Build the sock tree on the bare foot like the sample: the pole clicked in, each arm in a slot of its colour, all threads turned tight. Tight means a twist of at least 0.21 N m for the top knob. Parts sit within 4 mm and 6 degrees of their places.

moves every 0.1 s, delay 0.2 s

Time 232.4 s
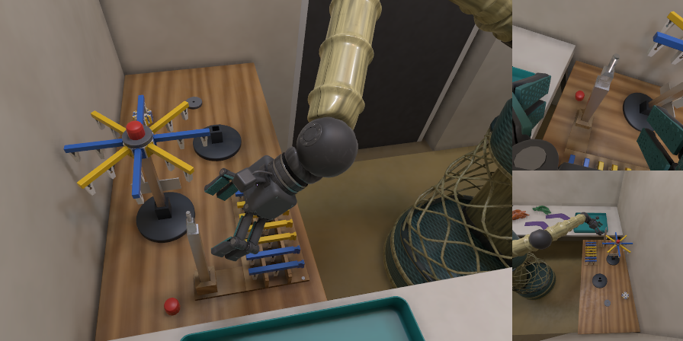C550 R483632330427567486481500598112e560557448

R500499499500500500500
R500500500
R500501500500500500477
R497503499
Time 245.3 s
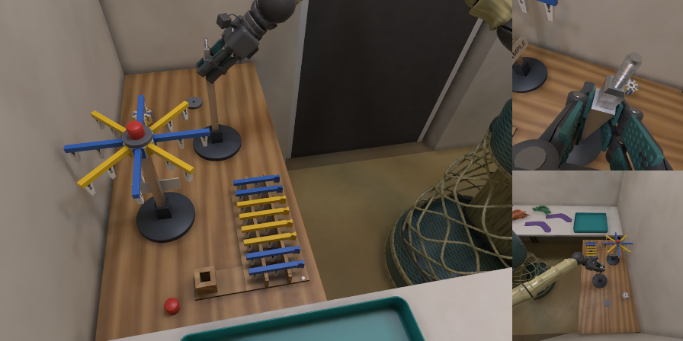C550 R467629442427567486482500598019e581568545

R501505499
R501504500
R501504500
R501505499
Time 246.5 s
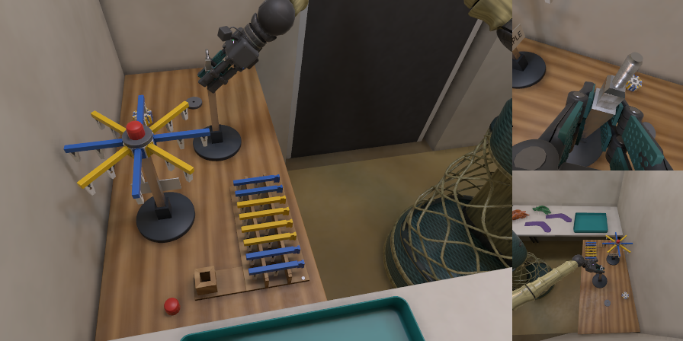C550 R467637442427567486482500598019e580570545

R501505500
R501505500
R501499499
R500499500
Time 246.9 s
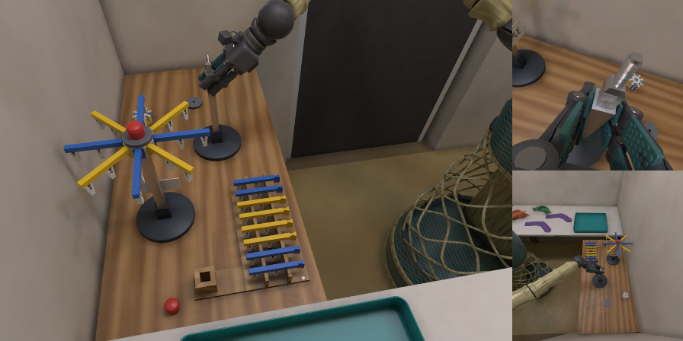C550 R467639442427567486482500598019e579571545

hold
hold
hold
hold
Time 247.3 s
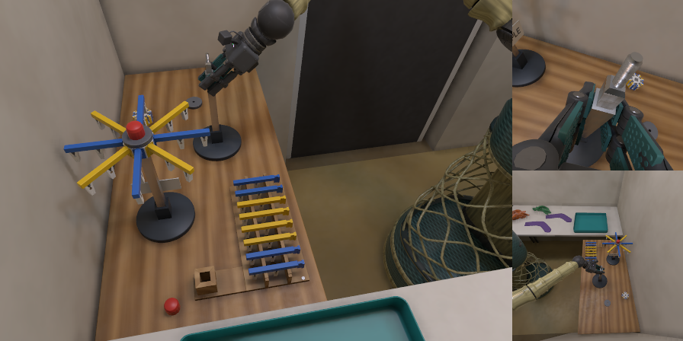C550 R467639442427567486482500598019e579571545

R500502499
R499505499
R498507499
R498509499
R497511500
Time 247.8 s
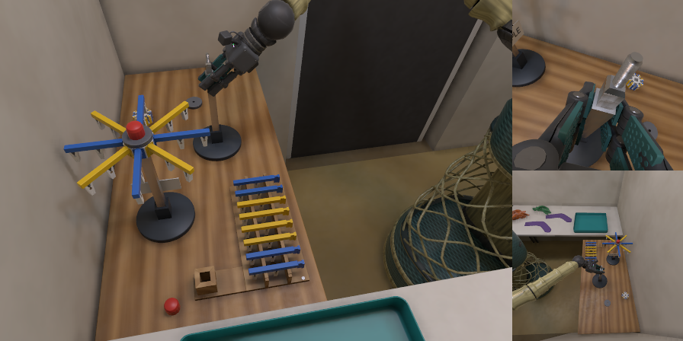C550 R467639442427567487482500598019e579571544

R497512500
hold
R497511499
R499506500
R500502500
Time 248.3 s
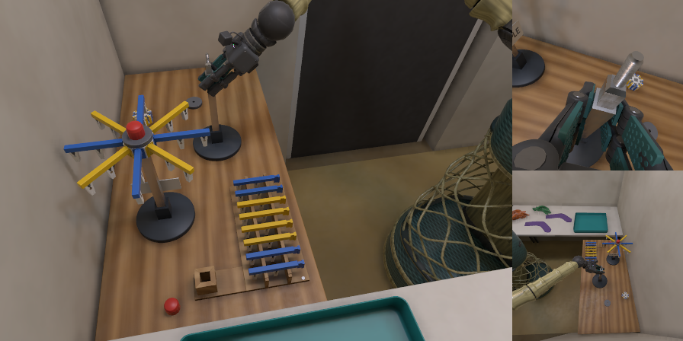C550 R467640442427567487482500598019e579571544

R501499500
R501497499
hold
hold
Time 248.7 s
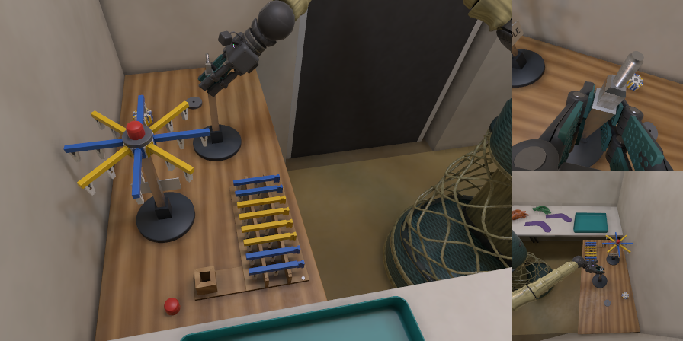C550 R467640443427567486482500598019e579571545

hold
hold
hold
R501499499500500500500
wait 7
R501499499500500500526
hold
hold
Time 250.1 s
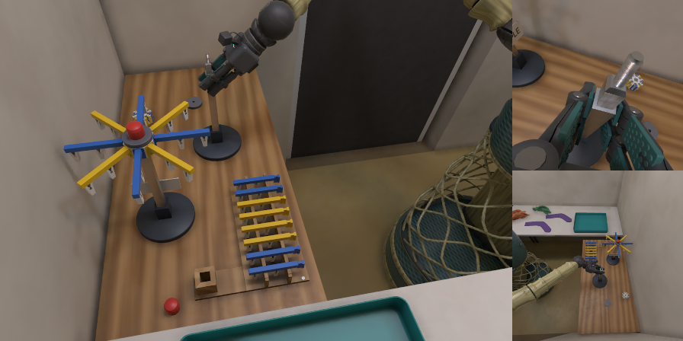C550 R467640443427567486482500598019e579571545

R500500500
R502498500
R511490501500500499500
R520481503
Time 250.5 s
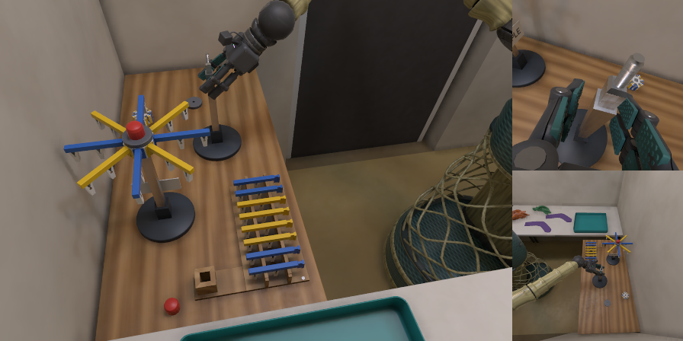C550 R467639442427567486482500598046e579571545

R525475505
R525474511
R518474526
R506478541500501499504
